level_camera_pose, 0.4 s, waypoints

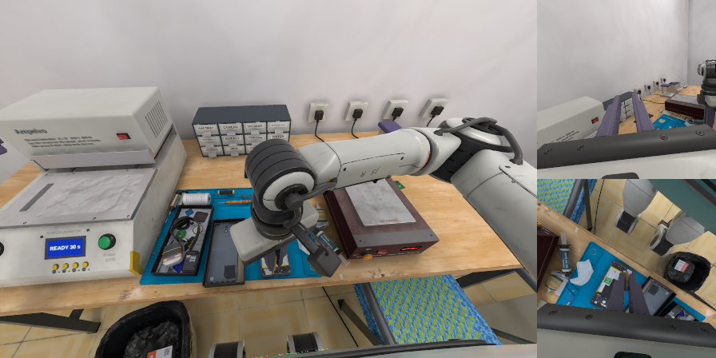R 11 394 140, 0 100 1, -88 0 -47, 9. L -370 133 196, 62 -1 79, 79 0 -62, 24. Base. Head -5 46. Camera 488, 0 72 70, 100 0 0
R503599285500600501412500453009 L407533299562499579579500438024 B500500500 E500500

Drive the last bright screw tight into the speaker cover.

R503599285499600501467501406000
